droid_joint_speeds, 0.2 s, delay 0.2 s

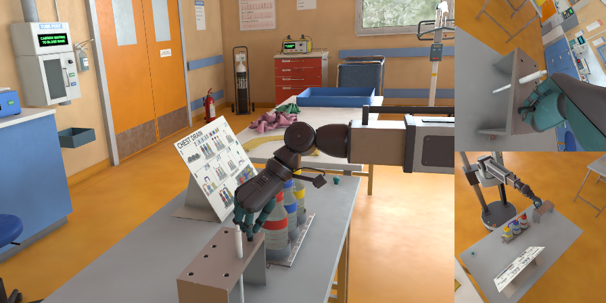R joints -16 90 85 26 -58 -69, 671 249 934, 29 -9 -95, 31 95 1, 5, tips 17 41 122, 22 60 121, 4 60 122, -8 32 79, -18 32 70. Torso joints 627. Base. Camera 228 927 1374, 57 -77 -30, -82 -58 -6

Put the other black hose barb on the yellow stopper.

[0.00, 0.06, 0.002, -0.02, -0.06, 0.03, 1.00, -0.003, 0.014, -0.008, 0.001, -0.008, -0.001, 0.002, -0.006, -0.002, 0.000, 0.000, 0.000, 0.000, 0.000, 0.000, 0.000, 0.000, 0.000, 0.00]
